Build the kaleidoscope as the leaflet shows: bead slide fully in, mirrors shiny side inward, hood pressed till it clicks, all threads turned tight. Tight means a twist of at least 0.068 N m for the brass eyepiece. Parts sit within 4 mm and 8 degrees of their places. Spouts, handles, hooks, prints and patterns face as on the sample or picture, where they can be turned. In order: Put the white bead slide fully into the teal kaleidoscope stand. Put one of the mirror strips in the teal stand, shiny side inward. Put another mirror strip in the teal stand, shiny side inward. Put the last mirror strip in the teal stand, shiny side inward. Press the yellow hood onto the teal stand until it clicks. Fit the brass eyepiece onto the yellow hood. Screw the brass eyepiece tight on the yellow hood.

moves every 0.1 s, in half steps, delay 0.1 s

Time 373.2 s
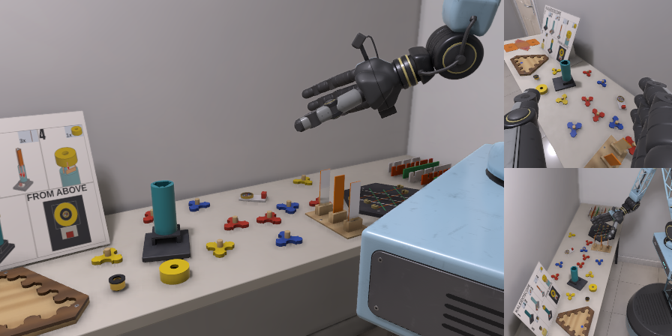C517 R532535463413543525526496597152t500408676i530590678m500590678r470590678e603398405

hold
Ri500503499r500503499
Ri500513494r500513494
Ri500520490r500520490
Ri500527483r500527483
Ri500521485r500521485
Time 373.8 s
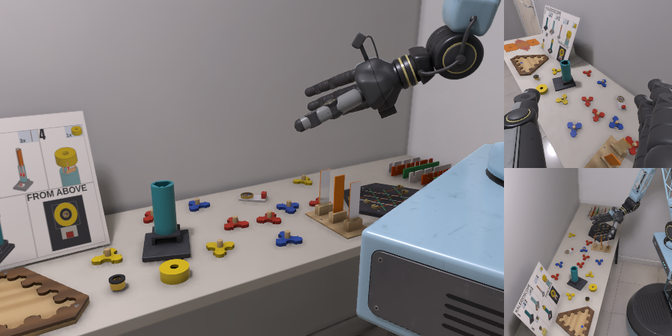C517 R532535463413543525526496597152t500407676i530611668m500590678r470611668e603398405

Ri500513490r500513490
Ri500507494r500507494
hold
hold
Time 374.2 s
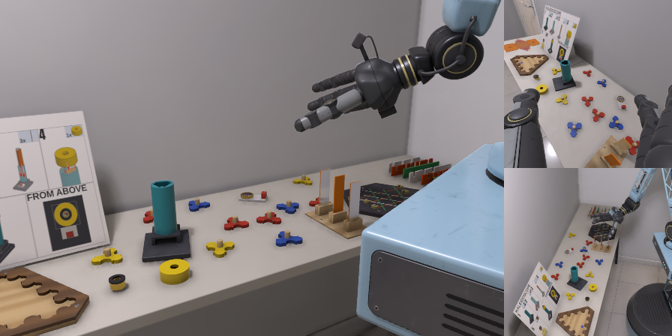C517 R532535463413543525526496597152t500407676i530624657m500590678r470624657e603398405

R498500502504498498500t500504500m500497500
R497502506511492493500t500507500m500493500
R495504511519486486500t500510500m500490500
R495508515524484481500t500510499m500490499
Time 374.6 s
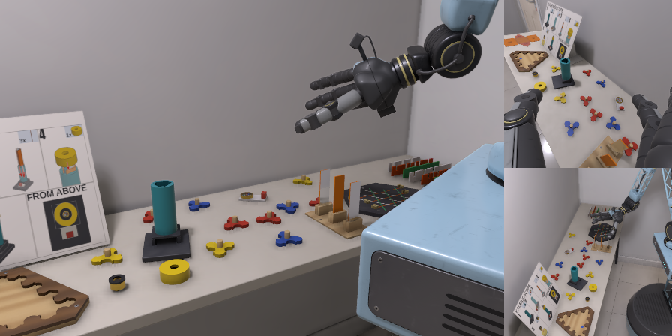C517 R531536464414546523520488597145t500415676i530625657m500582679r470625657e601397405

R494508517526482479500t500509499m500490499
R494508517528480479500t500508500m500490500
R492506517528478481500t500507500m500490500
R492506517526478481500t500506500m500490500
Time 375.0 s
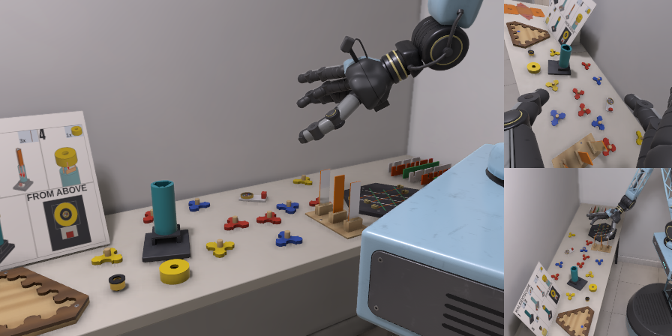C517 R530538467418553521505469595124t500424676i530625657m500571678r470625657e599397404

R492508519524478481500t500507500m500489500
R492510519526476481500t500507500m500489500
R492510519526476481500t500508499m500489500
R492510521524476481500t500509499m500489500
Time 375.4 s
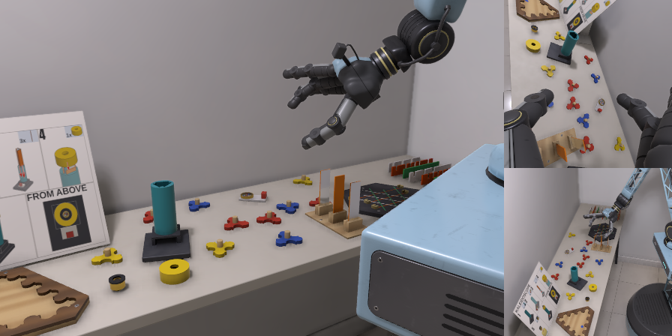C517 R528540472422561518481450585100t500433676i530625657m500556678r470625657e596397405

R492510521524474481500t500509500m500489500
R492512521524474481500t500509500m500488500
R490512521522474484500t500509500m500488500
R488512523522474484500t500509500m500488500
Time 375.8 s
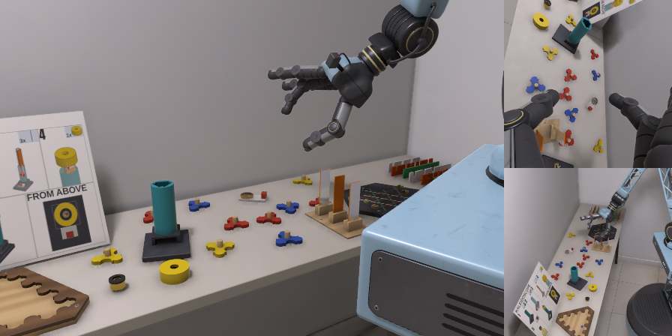C517 R527542476427567515461442571079t500442676i530625657m500544678r470625657e594397407

R490514525522472484500t500509500m500489500
R490512525522472484500t500510500m500489500
R488512523522472484500t500511500m500495500
R488512525522472484500t500512500m500495500
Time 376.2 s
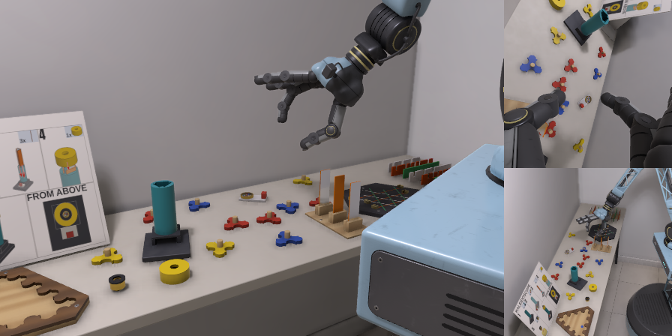C517 R525545481433573512441437551055t500452676i530625657m500530678r470625657e591399410

R489516527521470486500t500512500
R489516527519470486500t500512500
R489516527519470486500t500501500
R487514527521470486500t500507498i500497503m500486496r500497503
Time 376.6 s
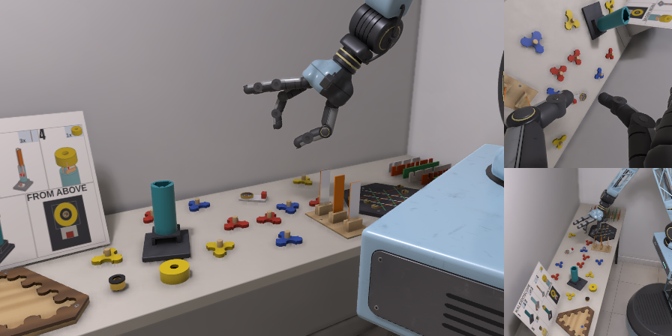C517 R522548487439578508425439526038t500465676i530625657m500527678r470625657e588401415

R487514529519468486500t500502500i500500501m500499500r500500501
R487516531519468486500t500505500m500503501
R487516531519468486500
R487516529517468486500t500506499i500499501m500492498r500499501
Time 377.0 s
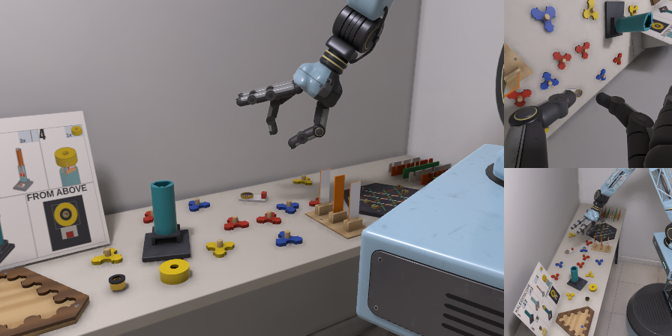C517 R520552493445583506417445499033t500469676i530624658m500525678r470624658e584404420

R485516532517468486500t500512496i500496504m500479492r500496504
R485516534517466486500t500501500i500501499m500503500r500501499
R485516534515466488500
R487516531515466488500t500495502m500513504
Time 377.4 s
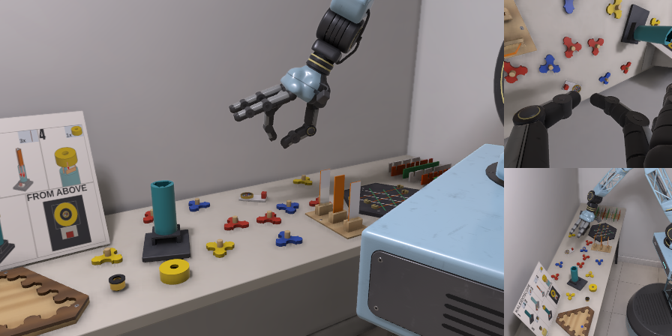C517 R517556501453588503416456468024t500474675i530623658m500521676r470623658e578409426

R487516531515466488500
R485516532515466488500
R485516532513466487500
R487516531513466487500
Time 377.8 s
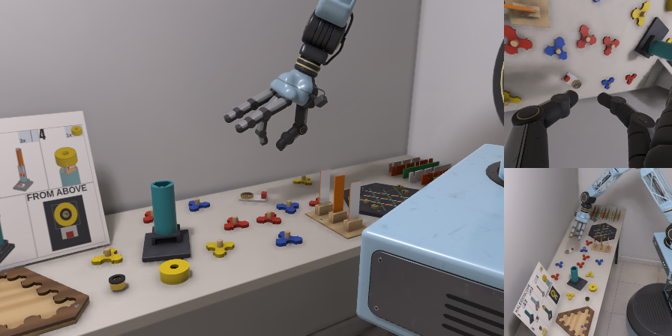C517 R514559507459591501423466447031t500472676i530625657m500526678r470625657e574413430

R487514529513464489500
R487514529511464491500
R487514529511464489500
R489516527511464489500
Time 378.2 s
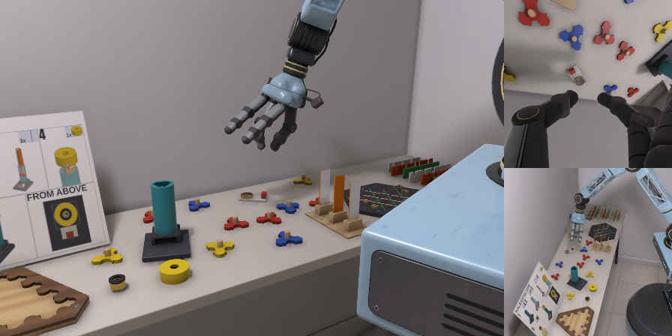C517 R512562513467594499438477425031t500471676i530625657m500526678r470625657e569418435

R488514523509464489500
R492514521509464489500
R492514517509464489500e475518511
R493514511509464491500e475516511
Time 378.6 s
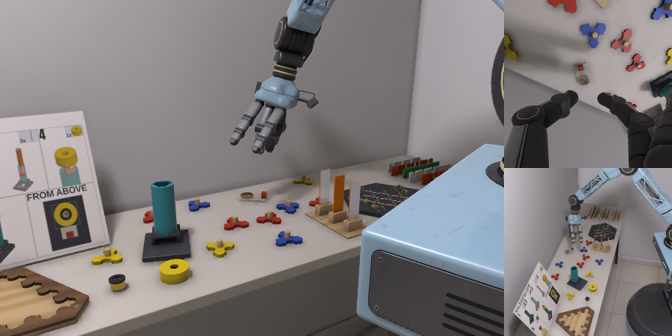C517 R510565518475597497459487410031t500471676i530625657m500526678r470625657e565423439

R495510509507470491500e483512508
R497506506505478493500e488508505
R498504500502486496500
hold
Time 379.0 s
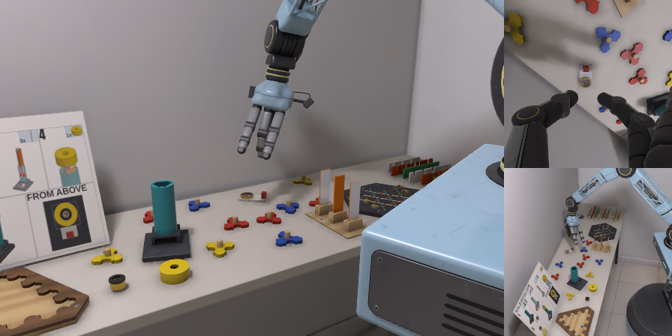C517 R509568520481598497478493403031t500471676i530625657m500526678r470625657e561426441

hold
R500502500
R500516500
R500532500
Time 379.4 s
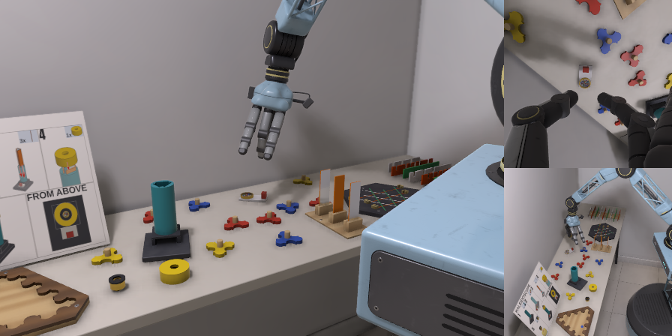C517 R509569520482598497479493403031t500471676i530625657m500526678r470625657e561427442

R500552500
R500562498
R500566498
R500558498
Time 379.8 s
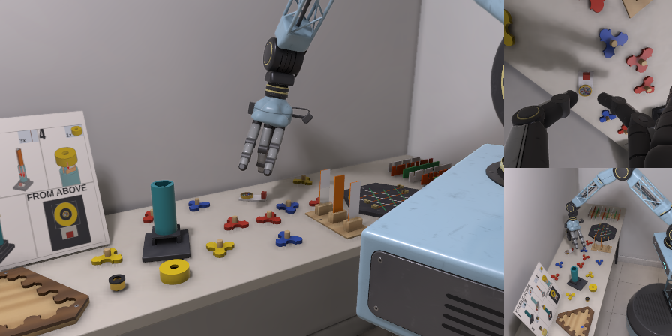C517 R509581519482598497479493403031t500471676i530625657m500526678r470625657e560433447

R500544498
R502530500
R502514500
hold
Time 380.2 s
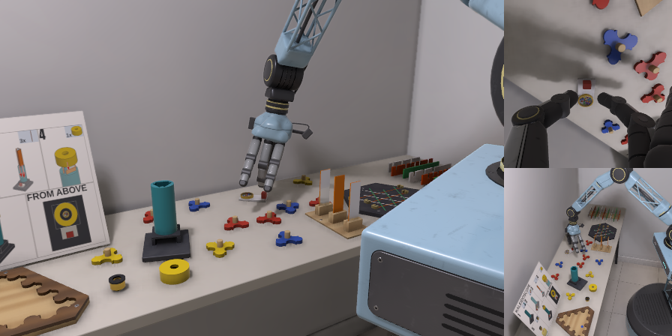C517 R509588519482598497479493403031t500471676i530625657m500526678r470625657e559437450

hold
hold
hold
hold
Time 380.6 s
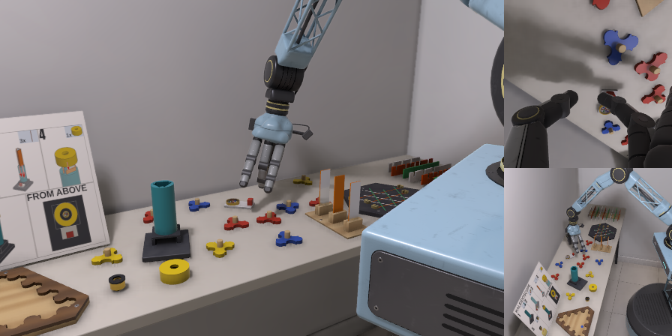C517 R509588519482598497479493403031t500471676i530625657m500526678r470625657e559437450

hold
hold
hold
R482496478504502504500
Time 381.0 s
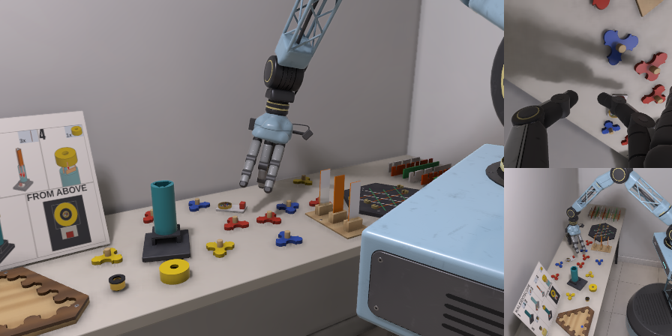C517 R509588519482598497479493403031t500471676i530625657m500526678r470625657e559437450

R463490453507502509500e493468475
R447488429507502511500e495464472
R442494425503502514500e504470478
R452504439499502512500e507488493
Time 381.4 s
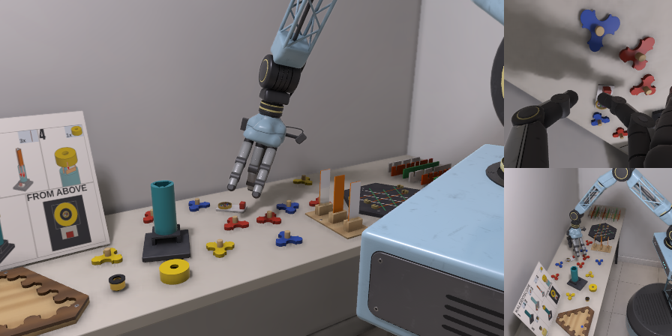C517 R500586509476597501477496403031t500471676i530625657m500526678r470625657e558432446

R468512459499502510500
R484510482
hold
hold
